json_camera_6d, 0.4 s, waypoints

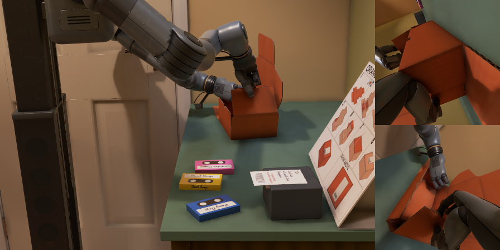R 196 -87 1597, 34 93 12, 16 -19 97, 0, tips 16 29 109, 24 46 108, 6 45 63, -14 42 57. L 222 -87 1802, 95 19 24, -20 -20 96, 0, tips 15 -37 108, 24 -50 108, 6 -45 64, -14 -43 56. Base. Camera 544, -4 -95 -31
{"right": {"position": [0.196, -0.087, 1.597], "rotation": [-0.926, 0.310, 0.214, 0.161, -0.187, 0.969], "gripper": 0.000, "thumb": [0.016, 0.029, 0.109], "index": [0.024, 0.046, 0.108], "middle": [0.006, 0.045, 0.063], "ring": [-0.014, 0.042, 0.057]}, "left": {"position": [0.222, -0.087, 1.802], "rotation": [-0.228, 0.962, 0.150, -0.202, -0.198, 0.959], "gripper": 0.000, "thumb": [0.015, -0.037, 0.108], "index": [0.024, -0.050, 0.108], "middle": [0.006, -0.045, 0.064], "ring": [-0.014, -0.043, 0.056]}, "base": [0.000, 0.000, 0.000]}

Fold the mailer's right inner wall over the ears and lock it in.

{"right": {"position": [0.213, -0.071, 1.535], "rotation": [-0.917, 0.260, 0.303, 0.178, -0.414, 0.893], "gripper": 0.010, "thumb": [0.015, 0.022, 0.108], "index": [0.025, 0.058, 0.109], "middle": [0.006, 0.044, 0.066], "ring": [-0.014, 0.041, 0.060]}, "left": {"position": [0.222, -0.077, 1.805], "rotation": [-0.204, 0.965, 0.164, -0.200, -0.205, 0.958], "gripper": 0.000, "thumb": [0.021, -0.053, 0.097], "index": [0.023, -0.036, 0.097], "middle": [0.006, -0.045, 0.064], "ring": [-0.013, -0.042, 0.057]}, "base": [0.000, 0.000, 0.000]}
